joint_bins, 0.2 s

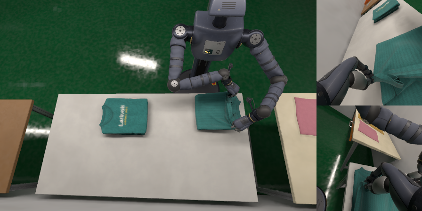R joints 72 4 -89 115 49 -69 45, 322 172 913, -1 0 -100, 37 93 0, 0, tips 13 38 126, 21 50 126, 4 52 126, -13 48 122, -27 49 109. L joints 47 44 -40 95 77 -74 -25, 562 200 913, 0 0 -100, -53 85 -1, 0, tips 15 -39 124, 22 -52 126, 6 -52 127, -12 -47 122, -28 -49 109. Torso joints 677. Base. Camera 899 -201 2107, -33 -10 -94, -13 99 -6

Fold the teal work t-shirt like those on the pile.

120 119 120 115 117 134 128 0 128 128 128 128 128 128 128 128 128 128 128 128 128 128 128 118 133 130 123 131 136 115 0 128 128 128 128 128 128 128 128 128 128 128 128 128 128 128 128 128 128 128
